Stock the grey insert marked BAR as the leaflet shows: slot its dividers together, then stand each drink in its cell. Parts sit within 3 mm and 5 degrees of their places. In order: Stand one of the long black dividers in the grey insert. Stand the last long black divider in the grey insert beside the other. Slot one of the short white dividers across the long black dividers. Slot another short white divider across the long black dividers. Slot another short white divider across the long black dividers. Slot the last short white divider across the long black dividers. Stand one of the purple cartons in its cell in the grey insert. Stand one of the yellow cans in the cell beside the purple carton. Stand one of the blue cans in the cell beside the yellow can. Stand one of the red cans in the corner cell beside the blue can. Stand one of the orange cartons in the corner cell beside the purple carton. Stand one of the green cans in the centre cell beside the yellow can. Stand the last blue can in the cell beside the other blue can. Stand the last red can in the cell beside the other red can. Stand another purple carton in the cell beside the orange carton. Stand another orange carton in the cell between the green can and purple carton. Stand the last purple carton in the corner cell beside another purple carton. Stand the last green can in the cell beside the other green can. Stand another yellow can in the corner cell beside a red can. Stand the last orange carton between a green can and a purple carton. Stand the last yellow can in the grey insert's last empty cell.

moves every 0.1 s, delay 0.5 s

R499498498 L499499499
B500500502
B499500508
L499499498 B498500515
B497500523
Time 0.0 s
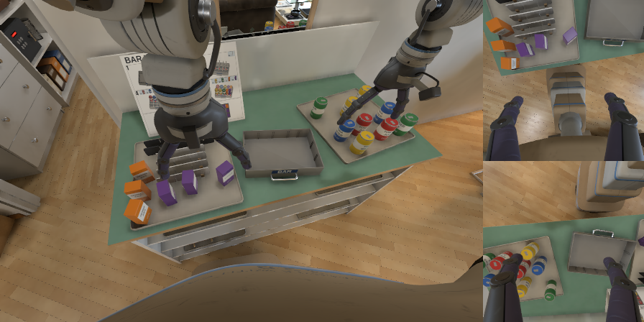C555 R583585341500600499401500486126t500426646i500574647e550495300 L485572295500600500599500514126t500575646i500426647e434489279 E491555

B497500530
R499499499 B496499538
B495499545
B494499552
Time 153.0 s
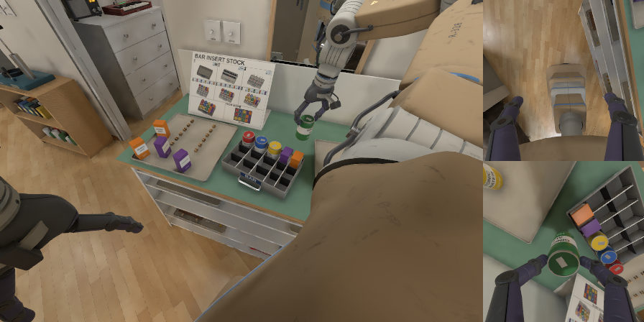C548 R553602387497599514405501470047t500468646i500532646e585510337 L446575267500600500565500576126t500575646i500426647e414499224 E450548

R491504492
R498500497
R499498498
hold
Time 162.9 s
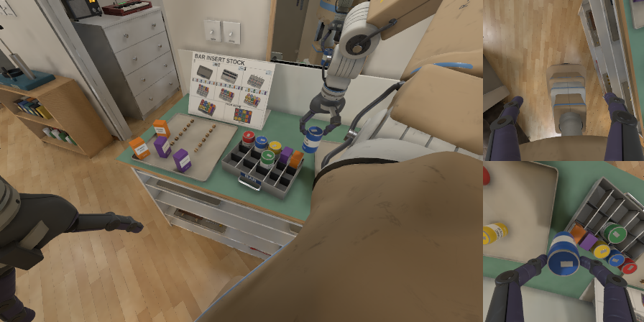C548 R555602374501599513400501501047t500468646i500531646e577493331 L446575267500600500565500576126t500575646i500426647e414500224 E450548

R461505504501491501500e477515514
R477507502501494502500e489514511
R491503500e497509506
Re499504502
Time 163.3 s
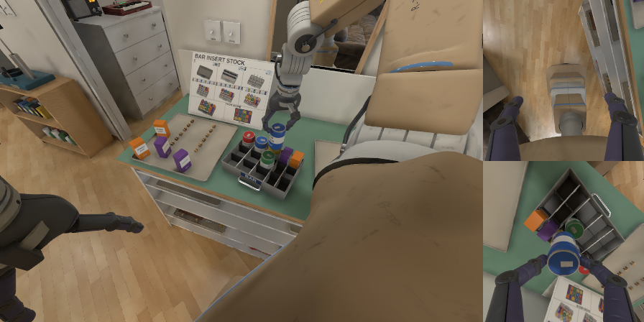C548 R526603379498599513403501478047t500468646i500531646e559496340 L446575267500600500565500576126t500575646i500426647e415500224 E450548

hold
hold
hold
hold
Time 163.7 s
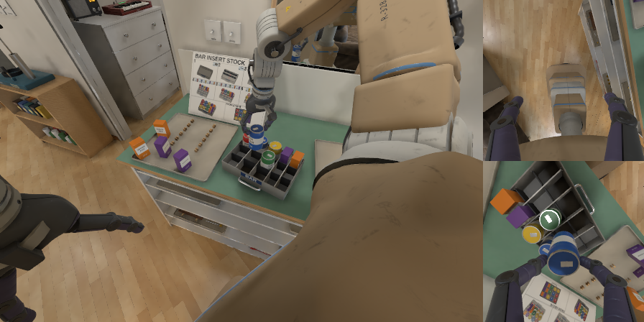C548 R514606380496599513405500469047t500468646i500531646e553501345 L446575267500600500565500576126t500575646i500426647e415499224 E450548

hold
hold
hold
R501497498
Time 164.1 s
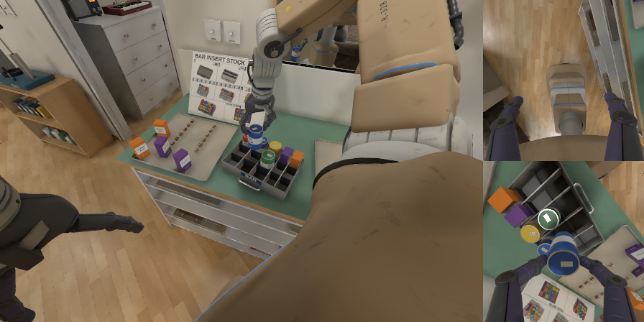C548 R514606381495599513405500469047t500468646i500531646e553500345 L446574267500600500565500576126t500575646i500426647e415499224 E450548

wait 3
R500503499
R500508499501500499500
R500513498
R500517498
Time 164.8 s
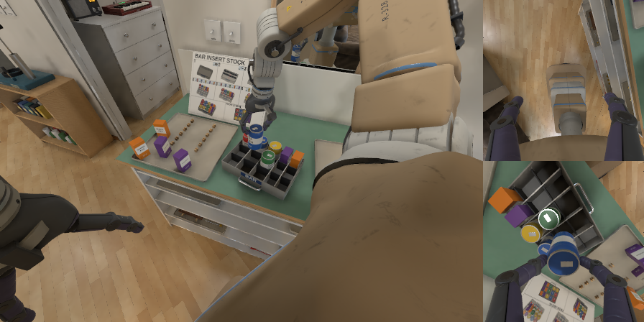C548 R514605380495599513405499469047t500468646i500531646e553500345 L446574267500600500565500576126t500575646i500426647e415499224 E450548

R500519498
R500519498
R501518499
R501518499
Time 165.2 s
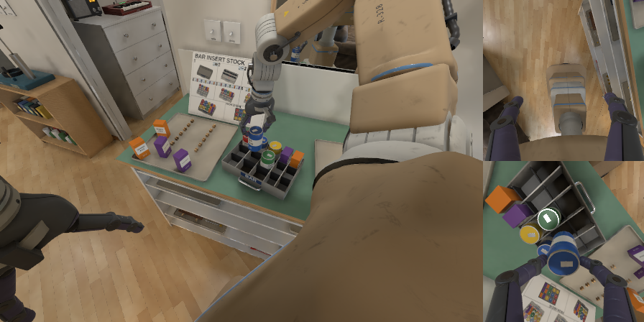C548 R514609381496599514405501469047t500468646i500531646e552502346 L446574267500600500565500576126t500575646i500426647e415499224 E450548

R500518498
R500516498
R501514498
R501512498
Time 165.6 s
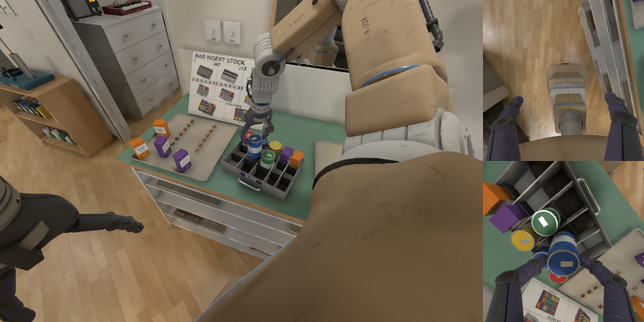C548 R514619381496599514405501469047t500468646i500531646e549508349 L446574267500600500565500576126t500575646i500426647e415499224 E450548

hold
R500500499
hold
hold
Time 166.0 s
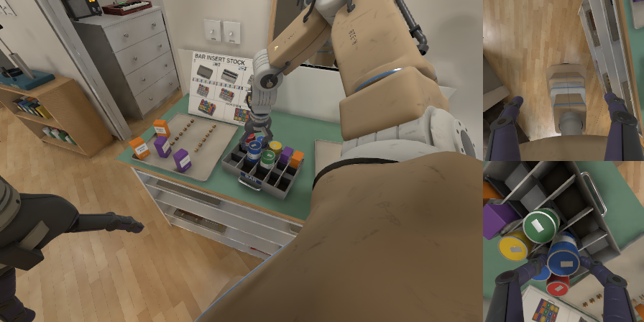C548 R514627380496599514405501469047t500468646i500531646e547514351 L446574267500600500565500576126t500575646i500426647e415499224 E450548

hold
R500497498
R500499498
R500501499
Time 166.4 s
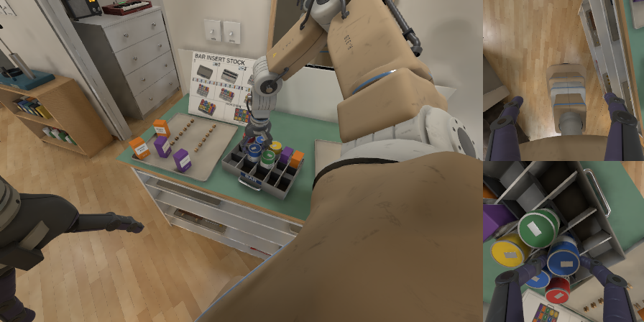C548 R514629380496599514405501469047t500468646i500531646e546515352 L446574267500600500565500576126t500575646i500426647e415499224 E450548

R499502499t500507499i500490498
Rt500500499i500499500
Rt500498500i500502500
Rt500496500i500504500
Rt500495500i500506500
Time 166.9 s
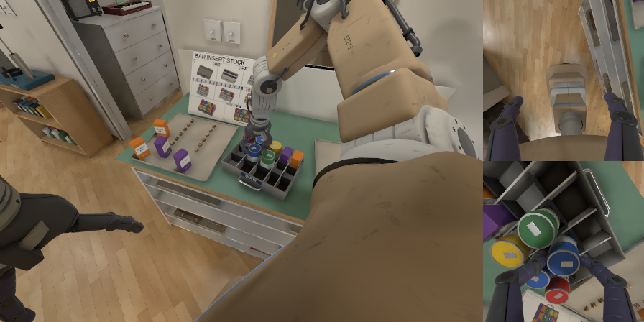C548 R514630380496599514405501469047t500468646i500531646e546516352 L446574267500600500565500576126t500575646i500426647e415499224 E450548

hold
Rt500498500i500503500
hold
R501494499
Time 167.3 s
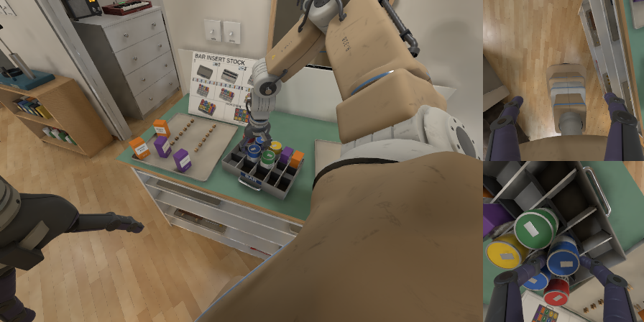C548 R514630381496599514405500469051t500466646i500533647e546516352 L446574267500600500565500576126t500575646i500426647e415499224 E450548

R501487499
R506478497t500497500i500503500
R515469495499500499500
R530469492497500499500
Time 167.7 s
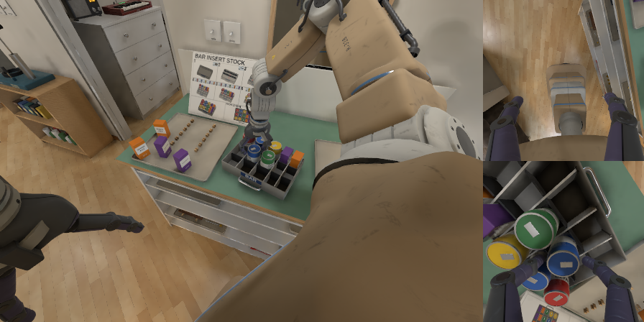C548 R514630380496599514405500469060t500461646i500538647e546516352 L446574267500600500565500576126t500575646i500426647e415499224 E450548

R546477489496500499500e540486487
R556487487496500498500
R561494485496500498500
R563498482496500498500e538496481
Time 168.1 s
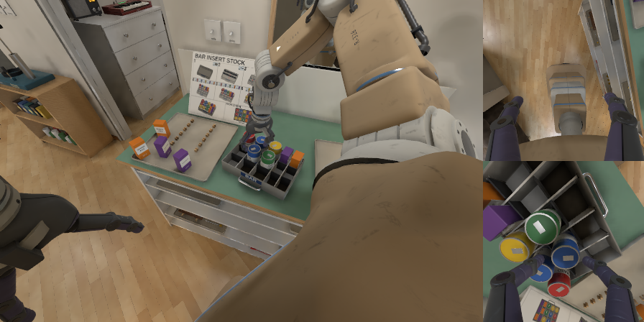C548 R517622380496599513405501468064t500459646i500540647e552510350 L446574267500600500565500576126t500575646i500426647e415499224 E450548

R566499479495500498500e530491479
R566498477495501497500e523487479
R566498475496501497500e518487479
R567499471496500497500e515488480
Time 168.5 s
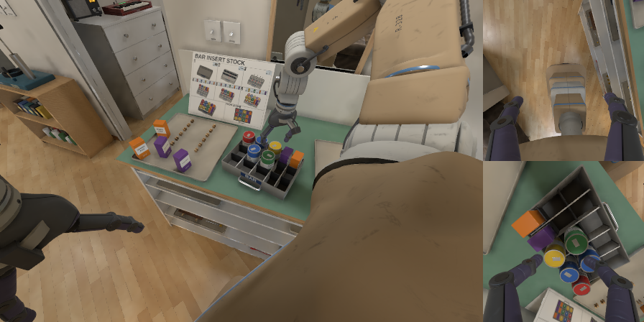C548 R539616375497600508405500468065t500458646i500541647e571506343 L446575267500600500565500576126t500575646i500426647e414500224 E450548

R565499469496500498500e513491482
R565498466496501498500
R561498464495501498500
R559498462495500498500
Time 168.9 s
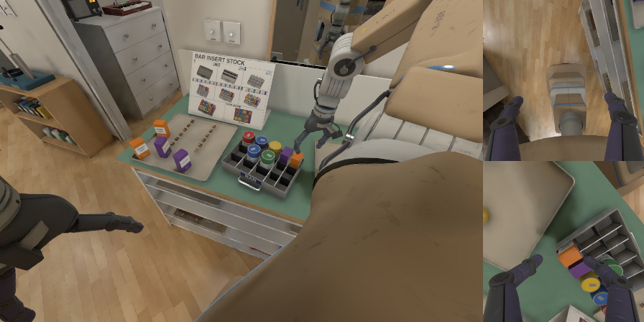C548 R568616365500600501405500469066t500458646i500541647e583501333 L446575267500600500565500576126t500575646i500426647e414500224 E450548

R557499461496500498500
R552500463496500498500
R546502466496500498500
R536505473497501498500
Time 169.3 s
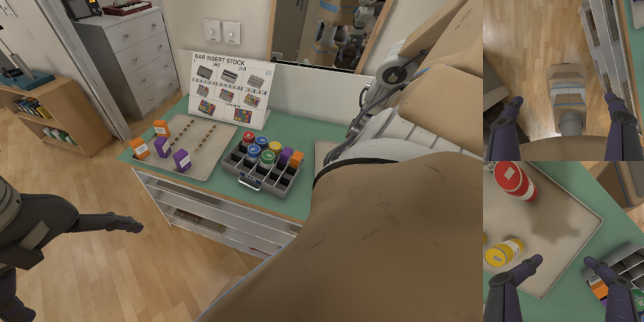C548 R595616351501600495405500469066t500458646i500541647e588497324 L446575267500600500565500576126t500575646i500426647e414500224 E450548

R523508482498501498500
R511507491
R504502496499500499500
hold
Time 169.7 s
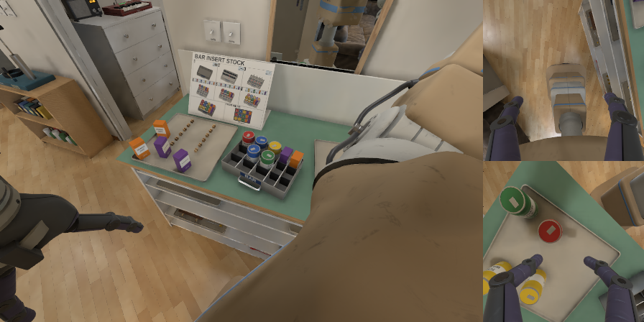C548 R617617336503599489405499469066t500458646i500541647e593498320 L446575267500600500565500576126t500575646i500426647e414500224 E450548

hold
hold
hold
hold
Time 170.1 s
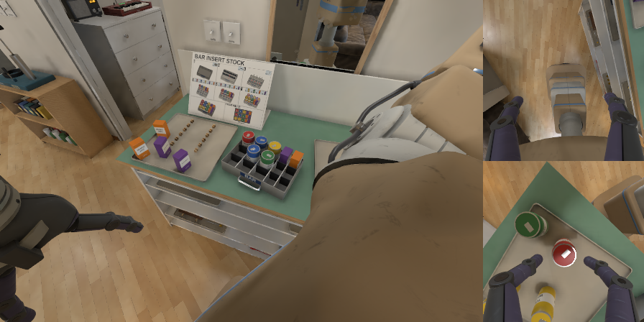C548 R624620331504599487405500470066t500458646i500541647e595502320 L446575267500600500565500576126t500575646i500426647e414500224 E450548

hold
hold
hold
R499499499
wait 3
R499507500
R498515501501500501500
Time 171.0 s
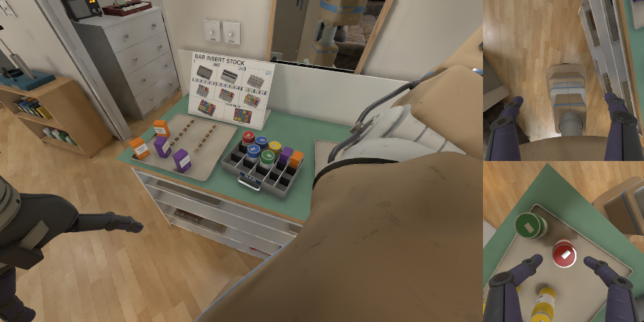C548 R624620331505599487405500470066t500458646i500541647e595502321 L446575267500600500565500576126t500575646i500426647e414500224 E450548

R499519500
R500518499
R500513499
R500507499t500506500i500494500
R500503498t500512500i500488500
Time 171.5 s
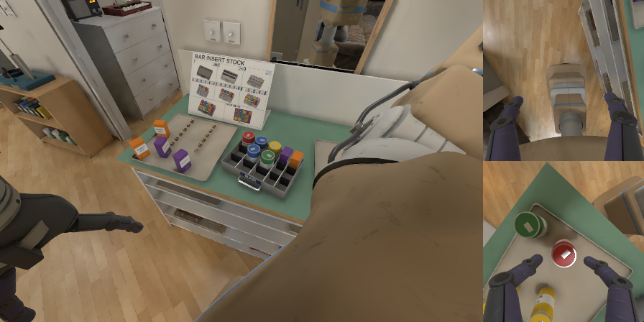C548 R623623332504599487405500470066t500458646i500541647e596505322 L446575267500600500565500576126t500575646i500426647e414500225 E450548

Rt500505500i500496500
Rt500504499i500493499
Rt500508498i500488497
Rt500513497i500480495
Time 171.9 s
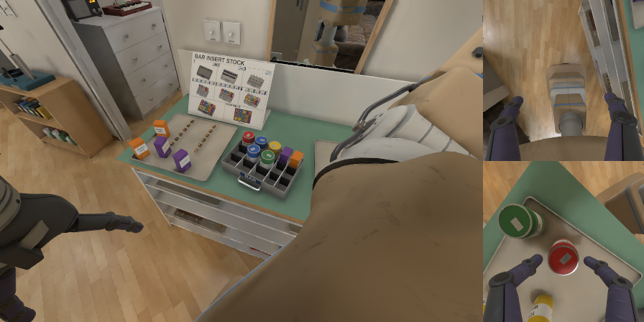C548 R623630332504599487405499470065t500459646i500541647e598510324 L446575267500600500565500576126t500575646i500426647e414500224 E450548

R500497499i500482496
R500491499t500513498i500482496
R500481499
R500466498
R499453499
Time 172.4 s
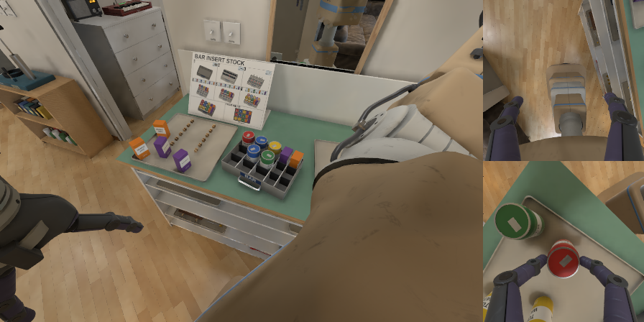C548 R623631332504599487405500470048t500467645i500532646e598510324 L446575267500600500565500576126t500575646i500426647e414500224 E450548

R496446504
R490446512
R477464528
R467482543500499500500
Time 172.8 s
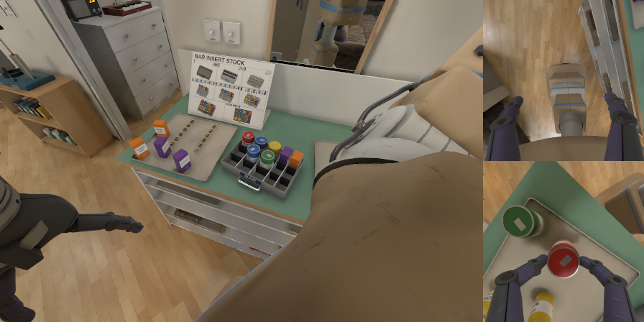C548 R623623332504599487405500470047t500468646i500531646e596503321 L446575267500600500565500576126t500575646i500426647e414500224 E450548

R463496548
R465502543500499501500
R475504530
R486504516
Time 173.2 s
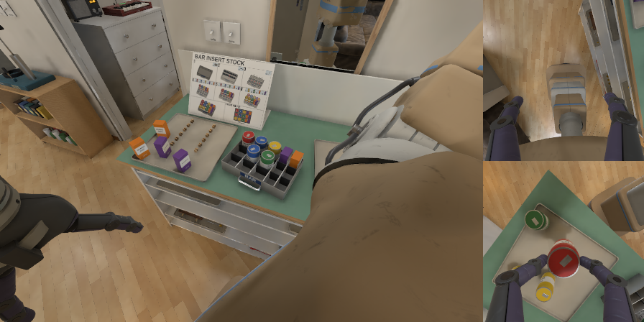C548 R618603339504599488405500470047t500468646i500532646e587490318 L446575267500600500565500576126t500575646i500426647e414500225 E450548

R494503506
hold
hold
hold
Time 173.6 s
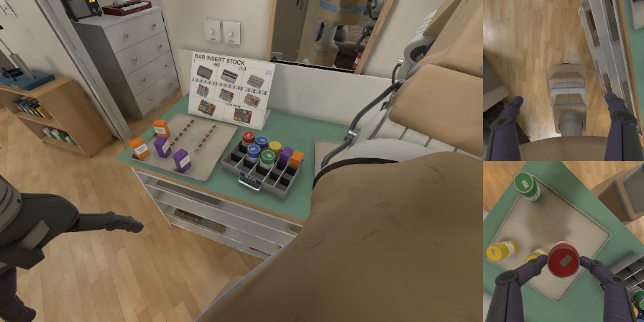C548 R604603356504599487405500468047t500468646i500532646e582492326 L446575267500600500565500576126t500575646i500426647e414500224 E450548

B501500500
B505502500
B510505500
R498497499 B516507500
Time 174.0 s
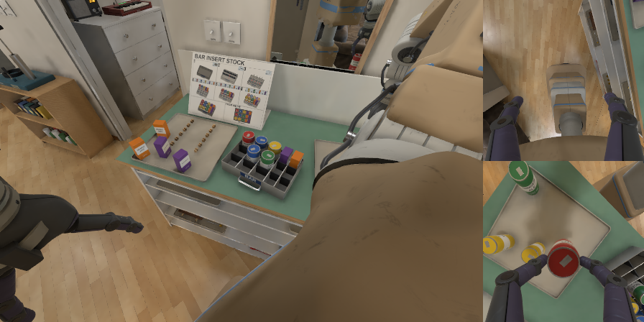C548 R602605358504599487405500468047t500468646i500532646e582494327 L446575267500600500565500576126t500575646i500426647e414500224 E450548

B522509500
B527511500
B531513499
B535515499
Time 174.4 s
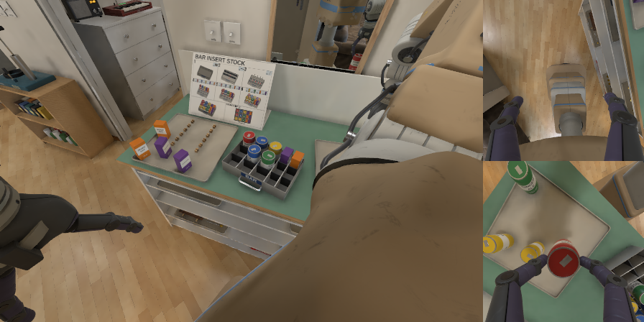C548 R602605359504599487405500468047t500468646i500532646e581494327 L445575267500600500565500576126t500575646i500426647e413500224 E450548

B539516500
B542517500
B546519500
B547520500
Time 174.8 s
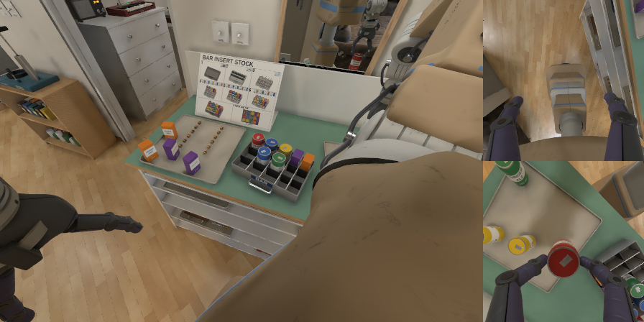C548 R602604359504599487405500468047t500468646i500532646e581494327 L445575267500600500565500576126t500575646i500426647e413500224 E450548

B550521500
B550521500
B551522500
B550521499
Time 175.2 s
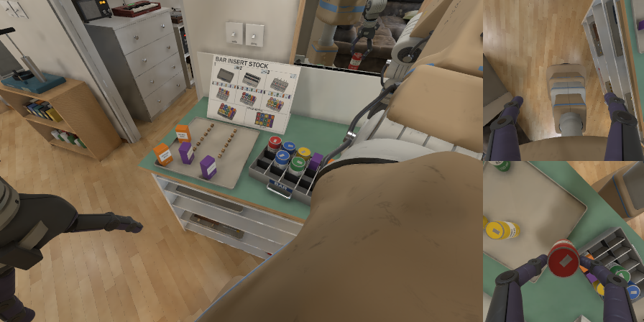C548 R602604359504599487405500468047t500468646i500532646e581494327 L445575267500600500565500576126t500575646i500426647e414500224 E450548

B548520499
B548520500
B545519500
B542518500
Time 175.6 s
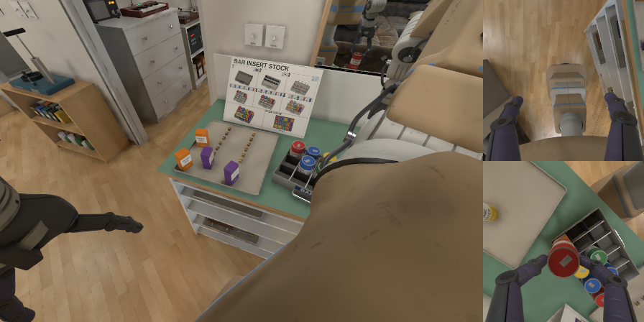C548 R602604358504599487405500468047t500468646i500532646e581494327 L446575267500600500565500576126t500575646i500426647e414500224 E450548

B539516500
B535515500
B531513500
B526510500
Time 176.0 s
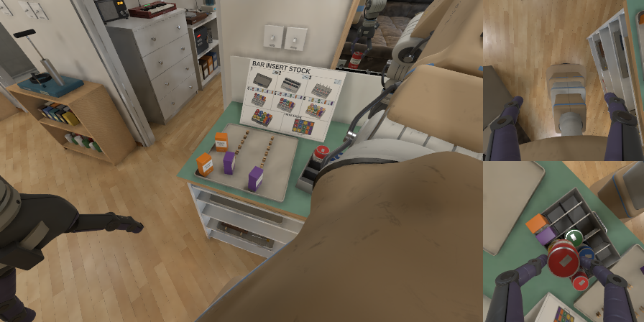C548 R602604358504599487405500468047t500468646i500532646e582494327 L446575267500600500565500576126t500575646i500426647e414500224 E450548

B521509499
B516507499
B511504500
hold
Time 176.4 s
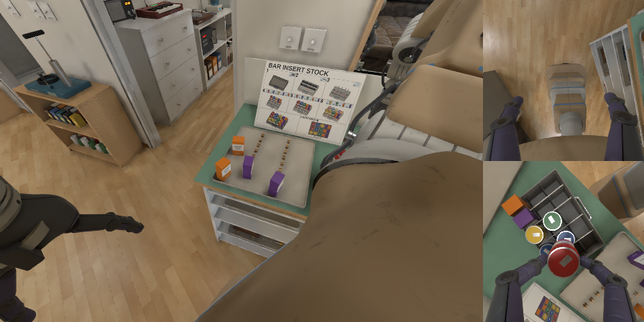C548 R603604358504599487405500468047t500468646i500532646e582494327 L446575267500600500565500576126t500575646i500426647e415500224 E450548

hold
hold
hold
hold
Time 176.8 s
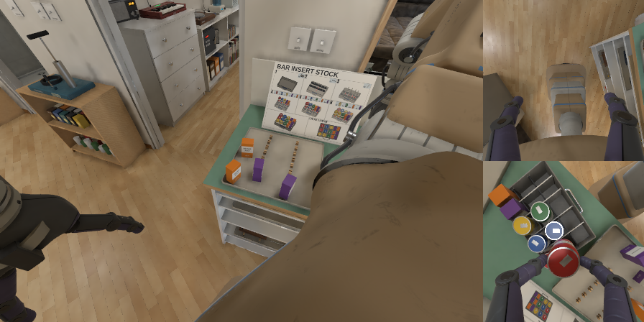C548 R603604358504599487405500468047t500468646i500532646e582494327 L446575267500600500565500576126t500575646i500426647e415500224 E450548

hold
hold
hold
R498498497
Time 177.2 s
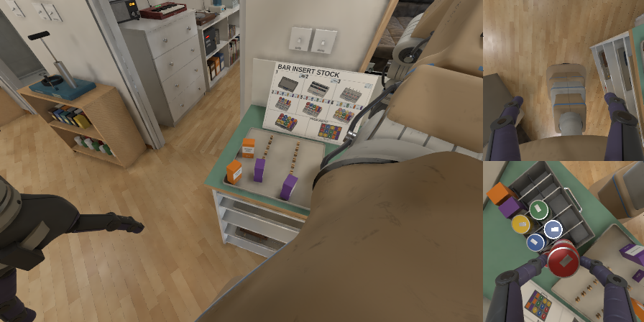C548 R602605358504599487405500468047t500468646i500532646e581494327 L446575267500600500565500576126t500575646i500426647e414500224 E450548

R496499495
R496501495
R497503497
hold
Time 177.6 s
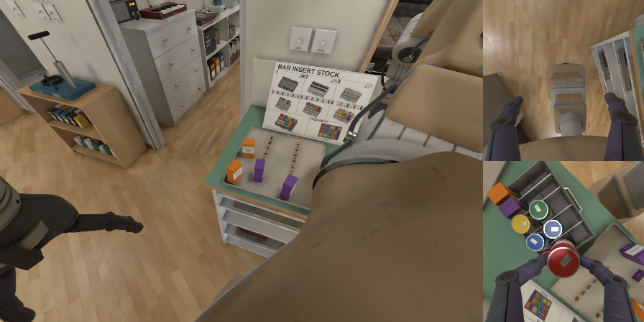C548 R602604358504599487405500468047t500468646i500532646e582494327 L446575267500600500565500576126t500575646i500426647e414500224 E450548

R500499498
hold
hold
hold
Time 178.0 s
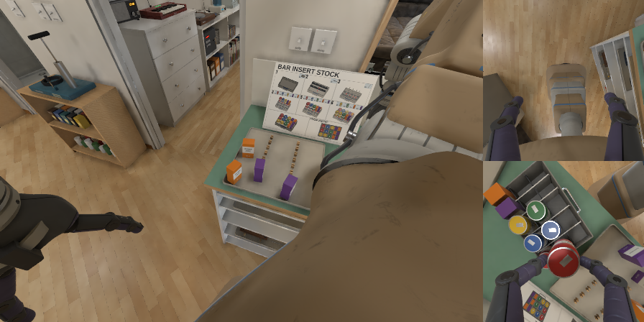C548 R601606357504599488405500468047t500468646i500532646e582494327 L446575267500600500565500576126t500575646i500426647e414500224 E450548

hold
hold
R499502499501499500500
R499507499502499500500
R500513499
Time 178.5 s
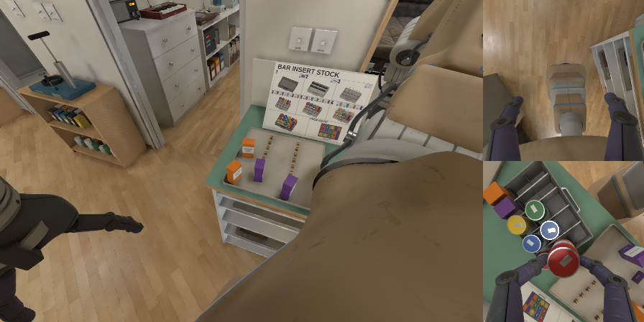C548 R601606357504599487405500468047t500468646i500532646e582494327 L446575267500600500565500576126t500575646i500426647e414500224 E450548

R500517498
R500520498
R500519499
R500519499
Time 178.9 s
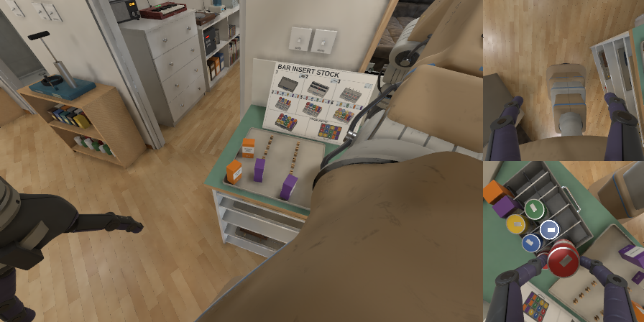C548 R601608357504599489405500467047t500468646i500532646e582495327 L446575267500600500565500576126t500575646i500426647e414500224 E450548

R500518498
R500518498
R500517499
R500515498
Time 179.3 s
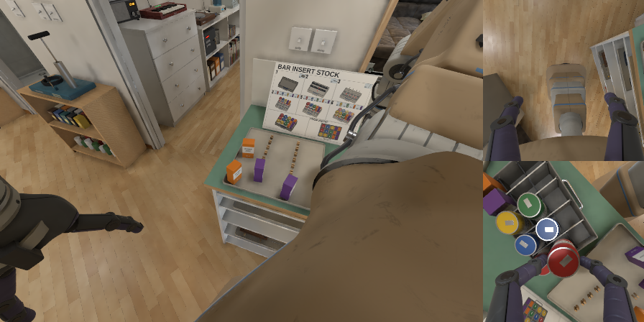C548 R600617357504599489405500467047t500468646i500532646e585501331 L446575267500600500565500576126t500575646i500426647e414500224 E450548

R500511498
R500505498
R500500499
hold
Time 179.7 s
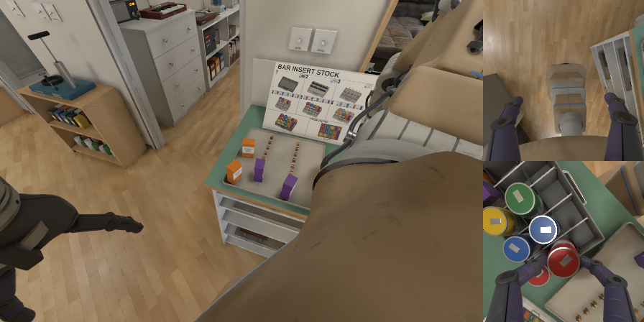C548 R600626357504599489405500467047t500468646i500532646e587508334 L446575267500600500565500576126t500575646i500426647e414500224 E450548

hold
R500501498
R500503499t500510498i500487498
R501502499t500503499i500495499
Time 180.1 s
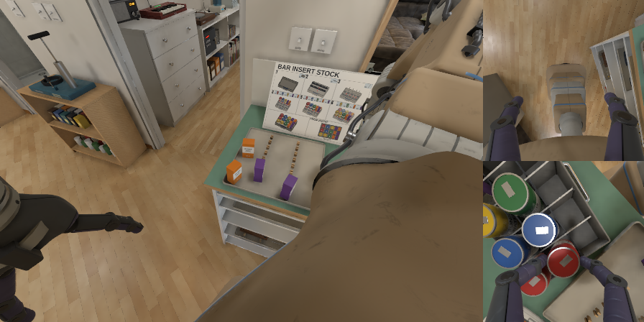C548 R600629357504599489405500467047t500468646i500532646e587511335 L446575267500600500565500576126t500575646i500426647e414500224 E450548

Rt500499500i500501500
Rt500496500i500503500
Rt500495500i500504500
Rt500495500i500505500
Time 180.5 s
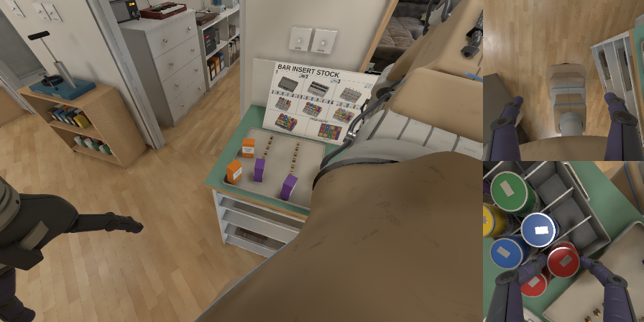C548 R600631357504599489405500467047t500468646i500532646e588512335 L446575267500600500565500576126t500575646i500426647e414500224 E450548

hold
Ri500502500
R499497498
R500491498
R499483500t500505500i500495500
